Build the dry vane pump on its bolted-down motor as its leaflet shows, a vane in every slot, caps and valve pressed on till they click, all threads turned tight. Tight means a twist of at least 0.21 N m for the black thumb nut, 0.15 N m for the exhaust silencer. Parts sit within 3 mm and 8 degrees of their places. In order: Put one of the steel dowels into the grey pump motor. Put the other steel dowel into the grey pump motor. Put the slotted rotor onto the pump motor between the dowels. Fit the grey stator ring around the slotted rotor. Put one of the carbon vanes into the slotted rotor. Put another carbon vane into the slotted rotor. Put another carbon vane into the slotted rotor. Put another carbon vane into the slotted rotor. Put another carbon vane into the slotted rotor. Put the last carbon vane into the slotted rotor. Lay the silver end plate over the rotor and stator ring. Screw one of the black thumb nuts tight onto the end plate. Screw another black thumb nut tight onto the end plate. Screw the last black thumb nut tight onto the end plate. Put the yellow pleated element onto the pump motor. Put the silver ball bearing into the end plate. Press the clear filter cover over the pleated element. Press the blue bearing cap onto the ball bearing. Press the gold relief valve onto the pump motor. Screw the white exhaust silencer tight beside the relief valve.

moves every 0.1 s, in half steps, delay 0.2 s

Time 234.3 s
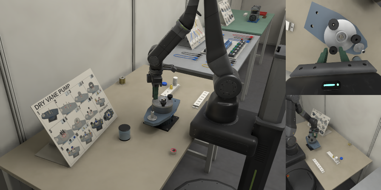C529 R515671544500600500531500405037e556532520

R502498499500386500500
R500498500498384501500
R500500500498384501500
R502500499500386500500
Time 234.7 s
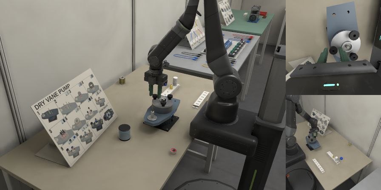C529 R516670544500600500593500463037e556532520

R502498499500384500500
R502498499500384500500
R503500501500386500500
R502500499500386500500
